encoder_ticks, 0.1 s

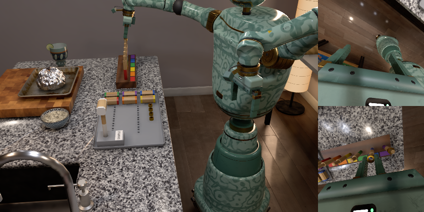R joints 106 81 -91 73 122 -108 42, 442 -627 213, 19 -6 -98, -27 -96 0, 20. L joints 18 135 -13 127 152 -81 42, 297 402 272, 0 0 -100, 0 -100 0, 110. Torso joints 386. Base. Camera 870 1189 837, -28 -81 -52, -94 34 -2
3252,2970,1017,2877,3431,816,2527,20,2252,3585,1895,3492,3782,1123,2521,110,386,0,0,2048

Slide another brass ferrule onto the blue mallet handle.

3245,2972,1001,2881,3419,851,2513,0,2254,3586,1895,3491,3785,1121,2520,110,386,0,0,2048
